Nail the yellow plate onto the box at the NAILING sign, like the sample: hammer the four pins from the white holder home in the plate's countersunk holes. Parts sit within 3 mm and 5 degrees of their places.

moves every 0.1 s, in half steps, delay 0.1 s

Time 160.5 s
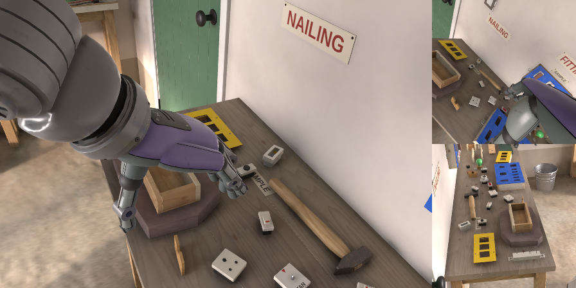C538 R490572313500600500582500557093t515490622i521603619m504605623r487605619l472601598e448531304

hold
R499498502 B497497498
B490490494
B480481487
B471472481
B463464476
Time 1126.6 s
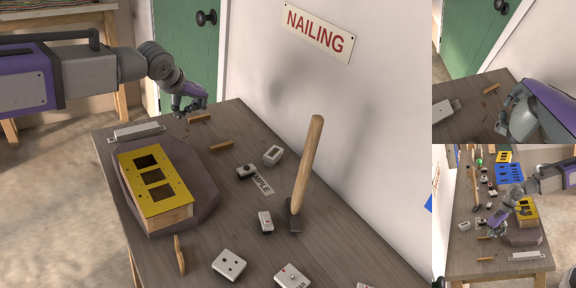C538 R485633445500600500564500577000t518536604i519560604m507537586r492531578l482532570e450579406

R501496498500460500500
R501496498500460500500
R501498498502460501500
R501500498502458501500
R501502498500460500500
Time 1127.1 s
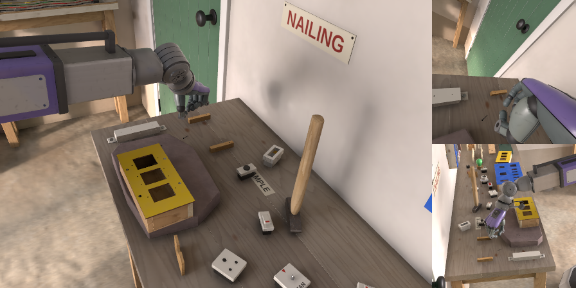C538 R485632445500600500533500594000t518536604i519560604m507537586r492531578l482532570e458579403

R499504497500460500500
R499504497500460500500
R499506497500460500500
R501504498499460502500
R499506497501458503500
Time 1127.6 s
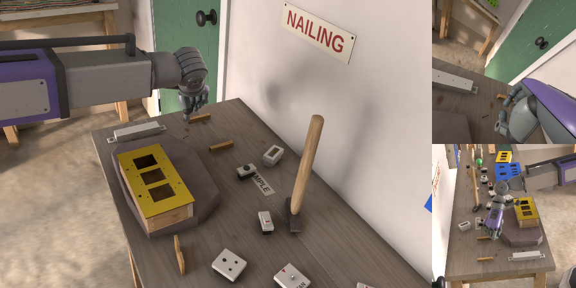C538 R485634445501600500499500600000t518536604i519560604m507537586r492531578l482532570e467580403

R499504497502460501500
R499506497500460500500
R501504498500460500500
R501504498499460502500
R499504497500460500500
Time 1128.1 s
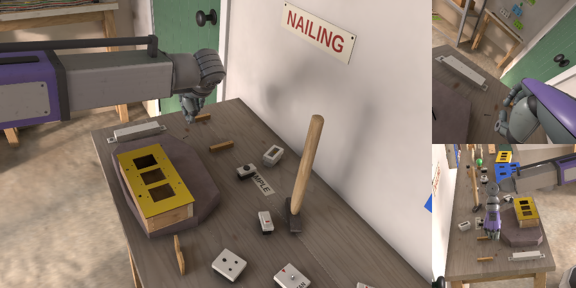C538 R485635445500600500464500593000t518536604i519560604m507537586r492531578l482532570e476582407

R499504497500460500500
R498508499498460499500
R498518499495460497500
R498530499493460493500
R497540501489464491500
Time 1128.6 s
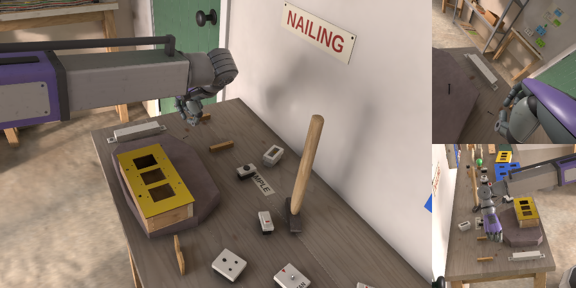C538 R485639445502600498435503576000t518536604i519560604m507537586r492531578l482532570e484584413

R497546501487466487500
R497542501489472488500
R497530498492478490500
R498514499494488494500
hold
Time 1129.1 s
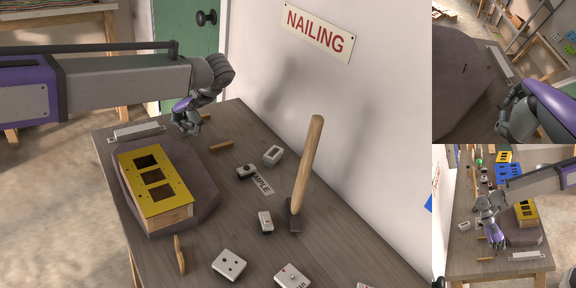C538 R485649445512599492419515556000t518536604i519560604m507537586r492531578l482532570e484590422

hold
hold
hold
R499498497
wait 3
R496504499500506500500
R493510500500512500500
R492514502500516500500
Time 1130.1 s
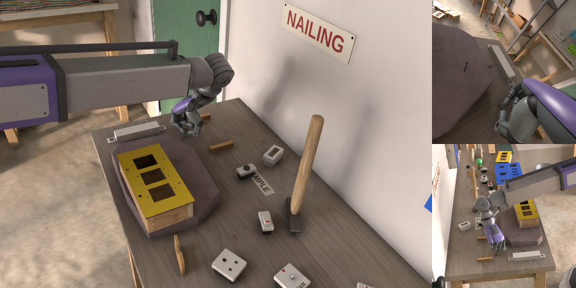C538 R485649445513599491419516557000t518536604i519560604m507537586r492531578l482532570e483591422

R492512502502516501500
R494508501
hold
hold
hold
